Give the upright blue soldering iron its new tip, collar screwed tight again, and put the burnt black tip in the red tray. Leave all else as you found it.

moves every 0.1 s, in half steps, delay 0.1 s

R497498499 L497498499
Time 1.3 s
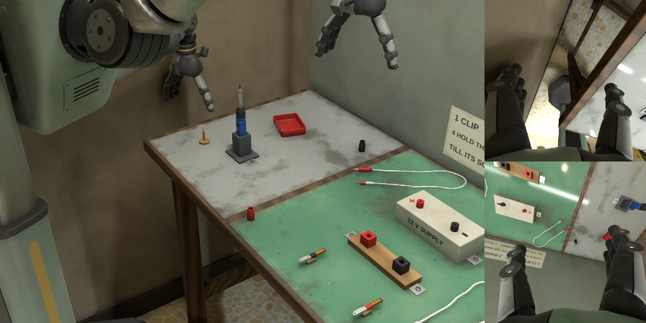C532 R552608529500600500421500561126t500425645i523574647m500574647r477574647e514520465 L456682630500600499579500439126t500576645i523426647m500426647r477426647e385651583

Ri500503499r500503499
Ri500511495r500511495
Ri500517491r500517491
R496496500i500521487r500521487
Ri500517489r500517489
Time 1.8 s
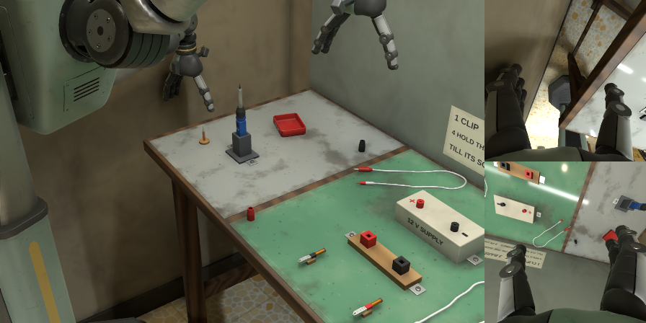C532 R552608529500600500421500561126t500425645i523586641m500574647r477586641e514520465 L456682630500600499579500439126t500576645i523426647m500426647r477426647e385651583

Ri500512492r500512492
Ri500508494r500508494
hold
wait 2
R498498496
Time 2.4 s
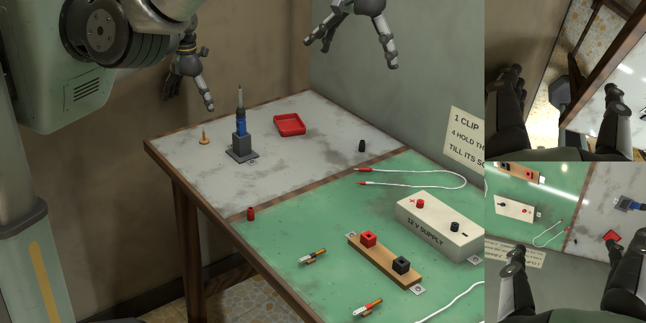C532 R552608529500600500421500561126t500424645i523602629m500574647r477602629e514520465 L456682630500600499579500439126t500576645i523426647m500426647r477426647e385651583

R499496494502502499500
R502496488502506499500
R503496481503508501500
R504496479503508501500
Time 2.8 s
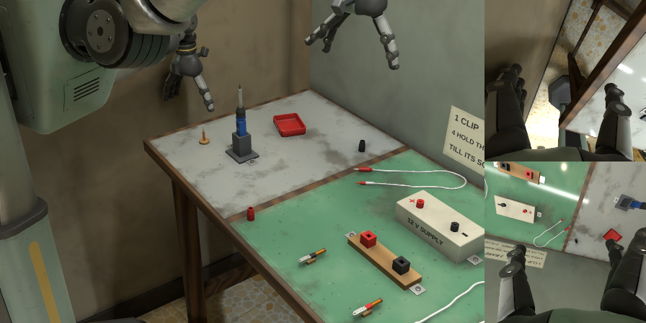C532 R553608527500600500422500562126t500424645i523602629m500574647r477602629e514520464 L456682630500600499579500439126t500576645i523426647m500426647r477426647e385651583

R504496474504510500500e496502480
R505496472504512500500e493502475
R504496468505512502500e495508469
R505500465507514501500e498512466
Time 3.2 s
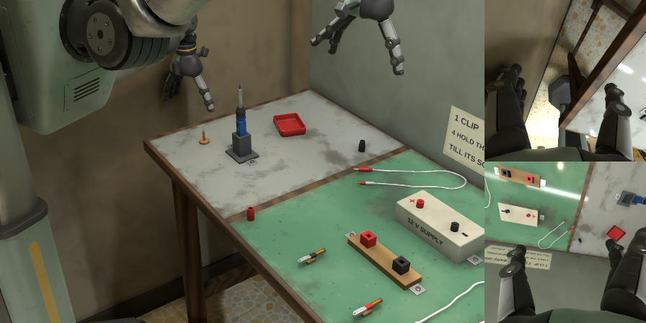C532 R555607521499600504428497569126t500424645i523602629m500574647r477602629e513522456 L456682630500600499579500439126t500576645i523426647m500426647r477426647e385651583

R504502463508514503500e497514462
R502504464508514503500e497518462
R499508463509516505500e498522460
R498512464509518507500e499526457
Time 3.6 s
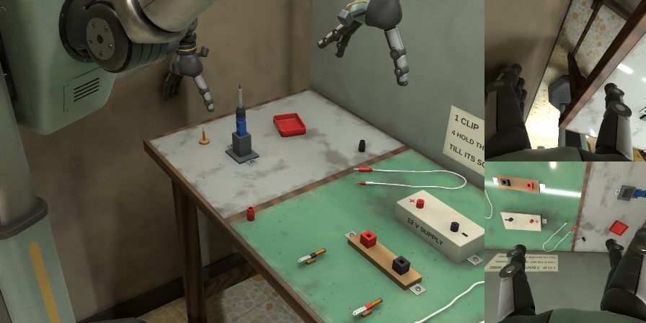C532 R556608515498600510435491575126t500424645i523602629m500574647r477602629e512525448 L456682629500600499579500439126t500576645i523426647m500426647r477426647e385651583

R495516467509518507500e499530457
R490520472510516509500e499534457
R487522475511514510500e500540459
R483526481512514512500e500544461
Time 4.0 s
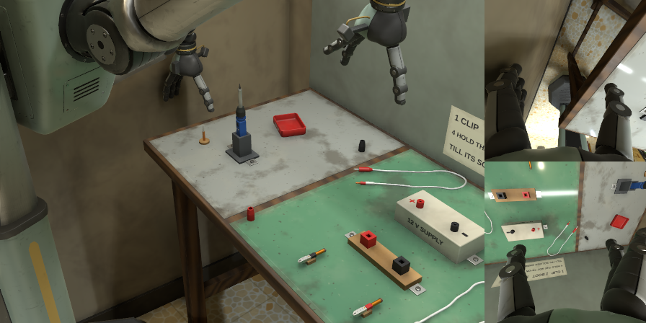C532 R555612508494598518446481582126t500424645i523602629m500574647r477602629e511532438 L456682629500600499579500439126t500576645i523426647m500426647r477426647e385651583

R478532490512514512500
R475534498513512514500
R470534506513510514500
R465536515513508516500e511566476
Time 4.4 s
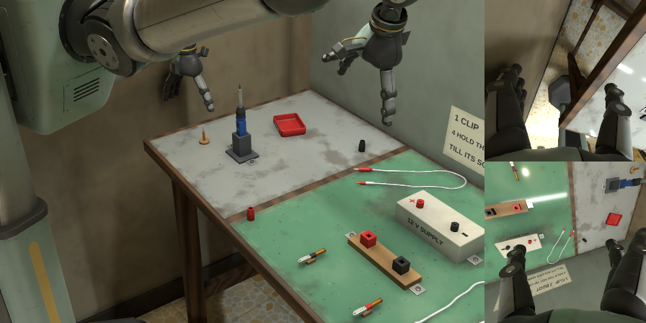C532 R551619506486595528457469584126t500424645i523602629m500574647r477602629e511542429 L456682629500600499579500439126t500576645i523426647m500426647r477426647e385651583

R460536524513506516500e514570483
R458534533513504516500e517568493
R453532542512502517500e519568498
R448528551512498517500e523566512
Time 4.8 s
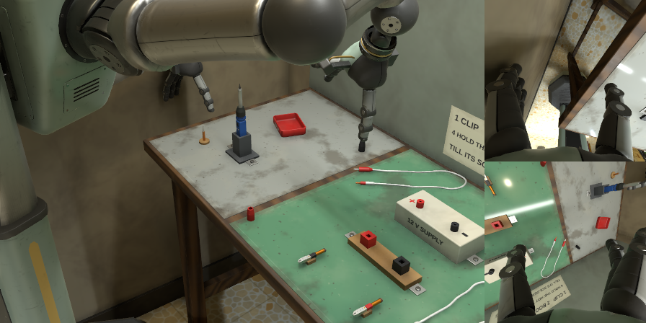C532 R542628513475588540466454582126t500424645i523602629m500574647r477602629e514559425 L456682629500600499579500439126t500576645i523426647m500426647r477426647e385651583

R447522558511494515500e526562519
R442518562509492516500e529558527
R439512566508490514500e531550532
R437508566507488512500
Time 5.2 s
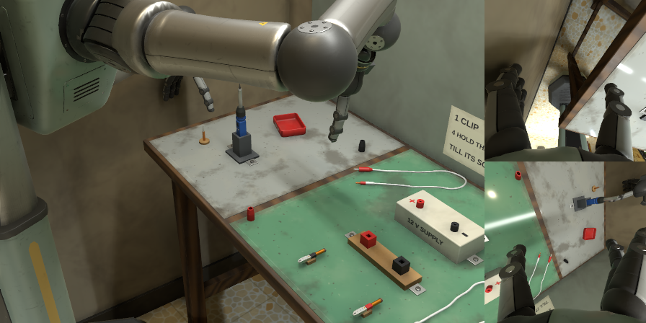C532 R530634526463582545469444577126t500424645i523602629m500574647r477602629e520571430 L456682630500600499579500439126t500576645i523426647m500426647r477426647e385651583

R435502567506488508500
R433498566503486507500e531538552
R431492562502484506500e531518556 Le502498499
R434488559501482502500e528504560
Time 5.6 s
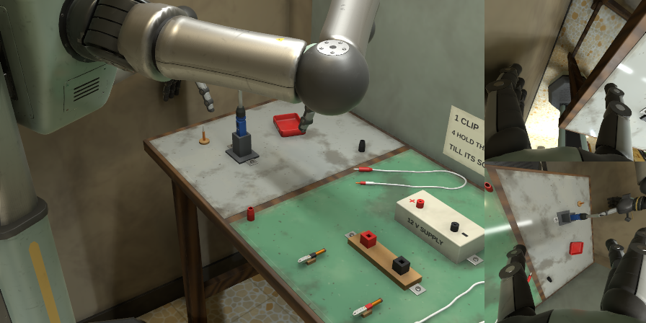C532 R518634539454577543466440572126t500424645i523602629m500574647r477602629e524578437 L456682630500600499579500439126t500576645i523426647m500426647r477426647e385651583

R433486553500482500500e529502562
R436484547499482498500e527494562
R439486540496482495500e524486566
R443486534494482492500e520480567
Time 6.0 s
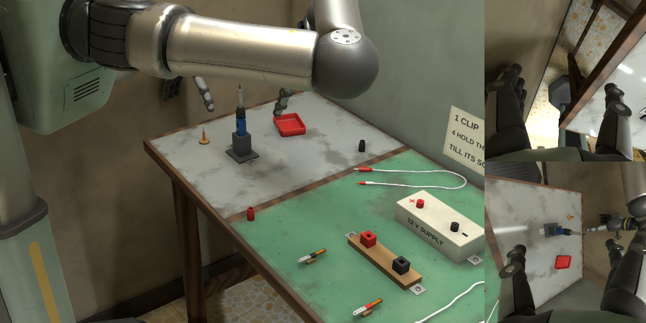C532 R504632551448577536457440567126t500424645i523602629m500574647r477602629e530578450 L456682630500600499579500439126t500576645i523426647m500426647r477426647e385651583

R448486527493482490500e517470565
R455486522493484488500e515460559
R461488517492486486500e510456554
R467490510493488483500e504456550
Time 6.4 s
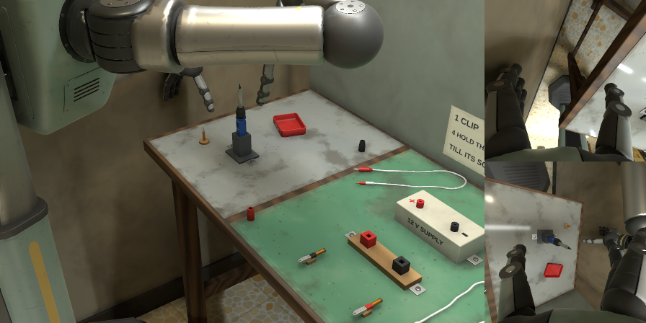C532 R492629558451584524442448563126t500424645i523602629m500574647r477602629e534569467 L456682630500600499579500439126t500576645i523426647m500426647r477426647e385651583

R475490507493490483500e500452546
R481492502490490482500e498444545
R487492499490492482500e492444543
R492492497491494480500e490446537
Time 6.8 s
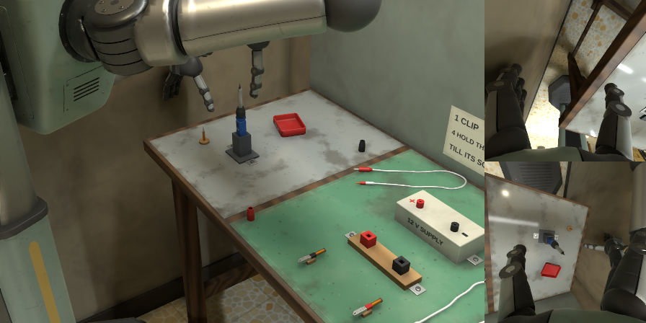C532 R488628558461591515432461561126t500424645i523602629m500574647r477602629e533557476 L456682629500600499579500439126t500576645i523426647m500426647r477426647e385651583

R498492494491496480500e487446532
R503492492491496480500e486446528
R507492491494498481500e483448521
R509490492494500481500e482450519
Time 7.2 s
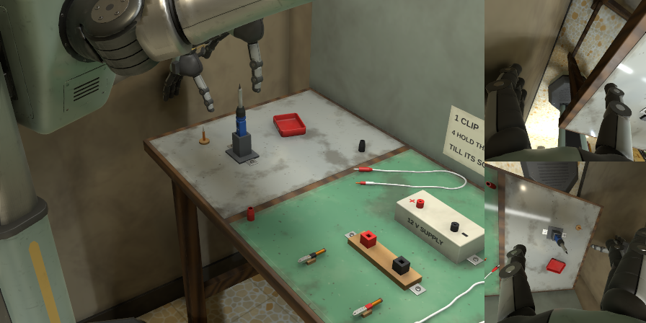C532 R489627557474596508425475561126t500424645i523602629m500574647r477602629e530546481 L456682630500600499579500439126t500576645i523426647m500426647r477426647e385651583

R511490491495500483500e480456519
R513490490493500483500e482458514
R513490490494502485500e480460513
R513490490495502485500e481464511
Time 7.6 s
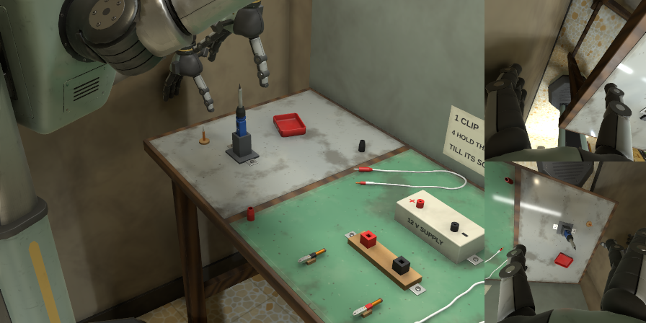C532 R493625555487599503423488562126t500424645i523602629m500574647r477602629e526536484 L456683630500600499579500439126t500576645i523426647m500426647r477426647e385651583

R511490491496502486500e484470509
R511490491497502488500e486474508
R509492492498502490500e487478506
R506494493497502493500e489482505
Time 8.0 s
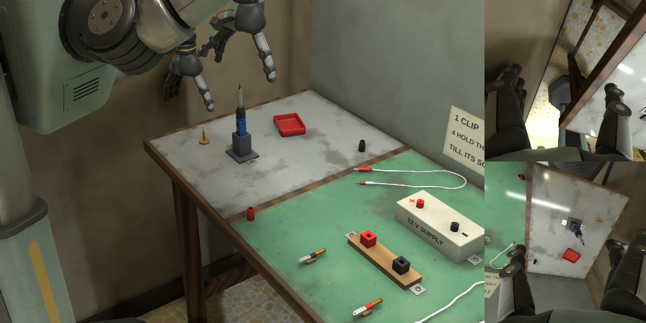C532 R496623553495600501423496564126t500424645i523602629m500574647r477602629e523532485 L456682630500600499579500439126t500576645i523426647m500426647r477426647e385651583

R505494496498500494500e492488506
Re495492504
R499498498
hold
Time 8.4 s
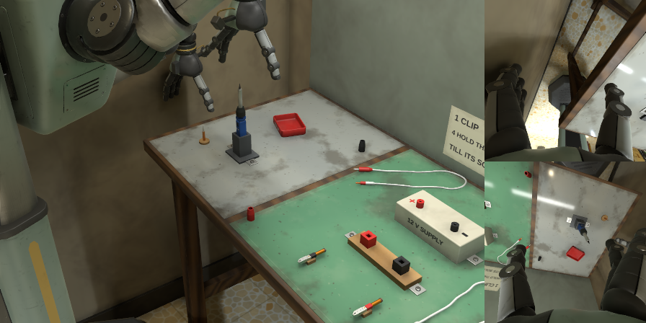C532 R498622552500600500423500564126t500424645i523602629m500574647r477602629e521529485 L456682630500600499579500439126t500576645i523426647m500426647r477426647e385651583

hold
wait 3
R495496498
hold
hold
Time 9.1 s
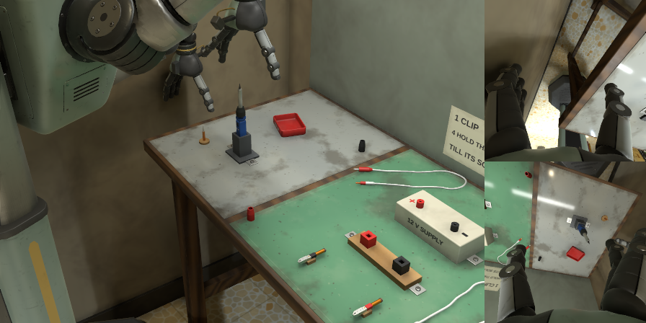C532 R497622552500600500423500564126t500424645i523602629m500574647r477602629e521529485 L456682630500600499579500439126t500576645i523426647m500426647r477426647e385651583

hold
R496498502500502500500t500503500m500497500
R495498504500506500500t500507500m500494500
R495498509500508500500t500509500m500491500
R493498509499510498500t500511500m500490500
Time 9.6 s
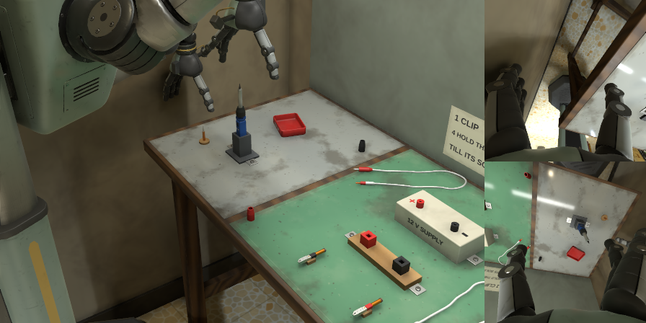C532 R497622552499600500425500566125t500427645i523602629m500570647r477602629e521528485 L456682630500600499579500439126t500576645i523426647m500426647r477426647e385651583

R493500509499514498500t500510500m500489500
R494500511500518500500t500508500m500489500
R496498515500520500500t500506499m500489499
R495498518502522499500t500505499m500489499
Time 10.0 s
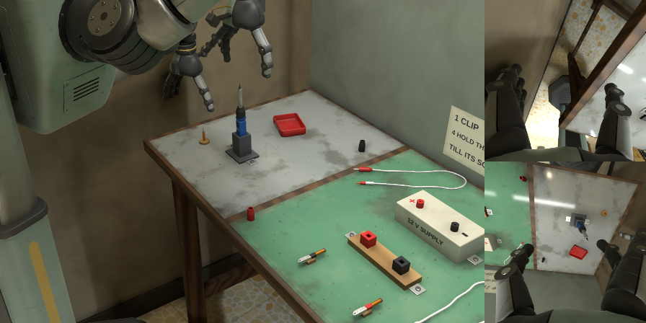C532 R497622555500600500432500573101t500439646i523602629m500558647r477602629e521528488 L456682630500600499579500439126t500576645i523426647m500426647r477426647e385651583

R493500518502524499500t500506500m500489500
R491502519500524500500t500507500m500489500
R492502521500526500500t500509500m500489500
R492504521500526500500t500509500m500488500
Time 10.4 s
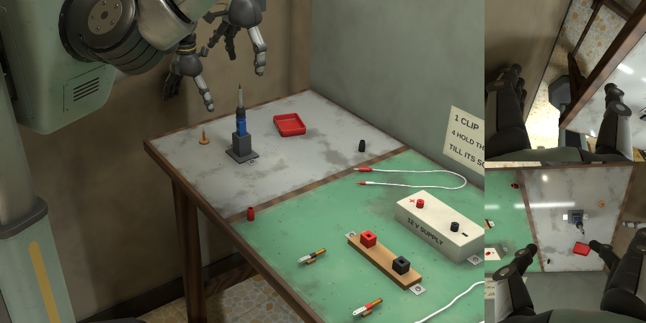C532 R496623560500600500448500585079t500446645i523602629m500543646r477602629e520529494 L456682630500600499579500439126t500576645i523426647m500426647r477426647e385651583

R492504521500526500500t500509499m500488500e494500527
R492504521500526500500t500509499m500488500e493498525
R493506518502526499500t500509500m500494500
R495508518502526499500t500509500m500495500
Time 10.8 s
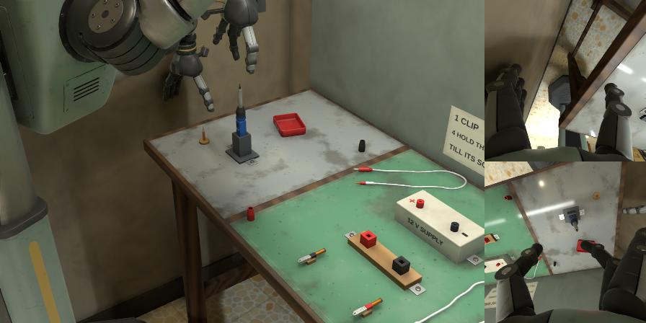C532 R495624564500600500464500593059t500454645i523602629m500531647r477602629e519529498 L456682630500600499579500439126t500576645i523426647m500426647r477426647e385651583

R494508516500524500500t500510500m500496500
R495508513500522500500t500511500
R494508511500520500500t500512500m500498500
R495508509500520500500t500506499i500499501m500489497r500499501
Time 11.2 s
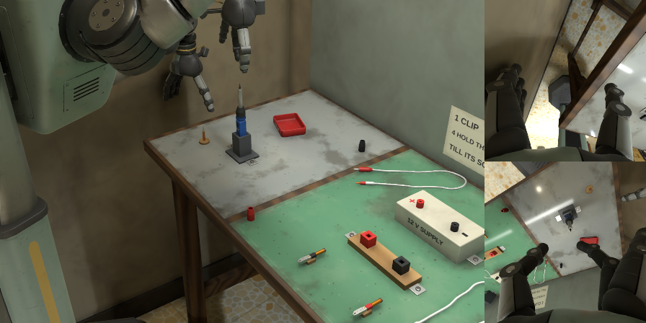C532 R494626568500600500484500599042t500466645i523602629m500525646r477602629e519531503 L456682630500600499579500439126t500576645i523426647m500426647r477426647e385651583

R496506506500516500500t500501500i500500499m500500501r500500499
R496506506500512500500t500501500m500502500
R497504503502508499500t500503500m500505501
R497504503502506499500i500504496r500504496
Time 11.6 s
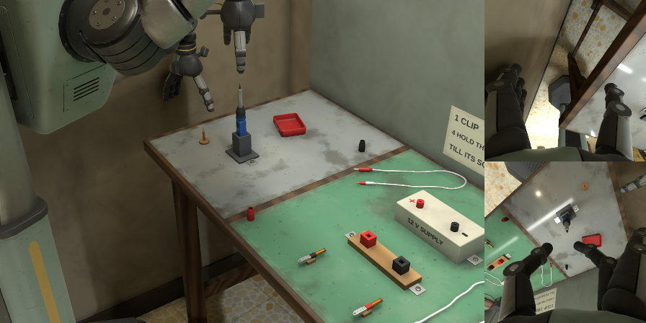C532 R493628570500600500495500600036t500470645i523600632m500524646r477600632e519532505 L456682630500600499579500439126t500576645i523426647m500426647r477426647e385651583

Ri500504496r500504496
Ri500504496r500504496
Ri500504496r500504496
Ri500504496r500504496
R497502499t500501500i500504497m500499500r500504497
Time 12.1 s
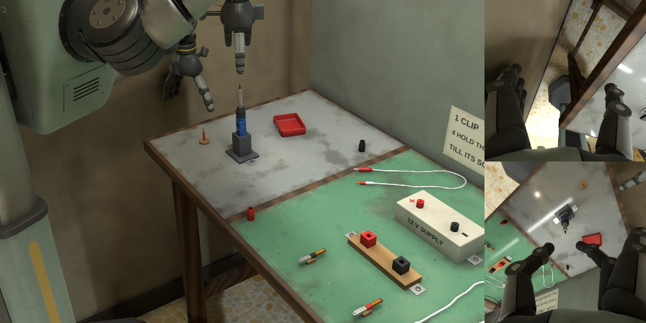C532 R493628570500600500497500600034t500473645i523599632m500525646r477599632e520532505 L456682630500600499579500439126t500576645i523426647m500426647r477426647e385651583

R497524499500508500500t500502500m500497500
R496550500500516500500t500507498i500501499m500489497r500501499e505524522
R496580502500524500500t500500501i500502498m500499500r500502498e509540531
R498596501500530500500t500500501i500501499r500501499e513554536
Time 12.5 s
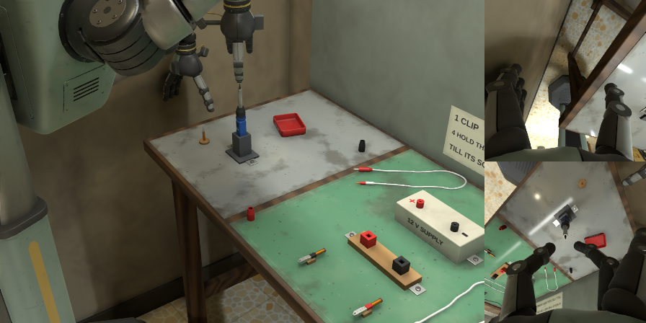C532 R493639571500600500508500600024t500477644i523601630m500519645r477601630e521537509 L456682630500600499579500439126t500576645i523426647m500426647r477426647e385651583

R498596501500528500500t500498501
R497584499500520500500
R497562499502510499500
R499540498502504499500 L497498499
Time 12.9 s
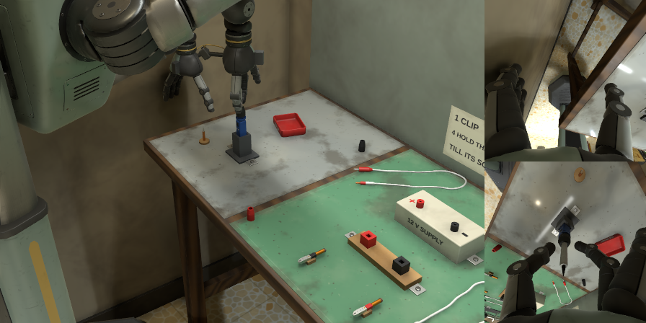C532 R493656571500600499523501597030t500475645i523602629m500523646r477602629e523547514 L456683630500600499579500439126t500576645i523426647m500426647r477426647e385651583

R497518499
hold
hold
hold
R499498498
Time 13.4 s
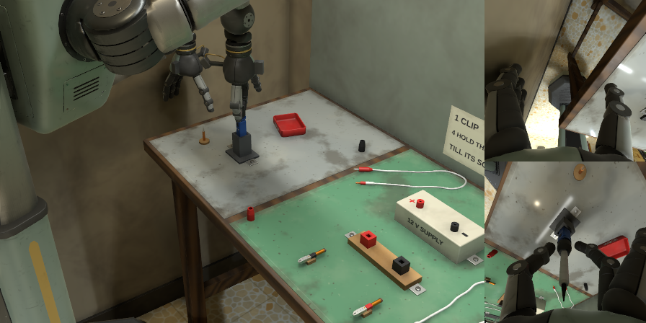C532 R493660571500600500523500597030t500475645i523602629m500523646r477602629e524551515 L455683630500600499579500439126t500576645i523426647m500426647r477426647e385651583

hold
R501498497
hold
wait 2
R495498498500494500500t500504500m500497500
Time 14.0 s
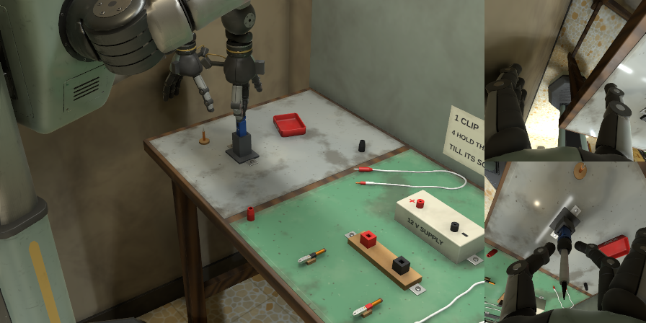C532 R494660571500600500523500597030t500475645i523602629m500523646r477602629e524551515 L456683630500600499579500439126t500576645i523426647m500426647r477426647e385651583

R495496498500488500500t500505500m500496500
Rt500505500
Rt500505500m500496500
R497498499500498500500t500505500m500496500
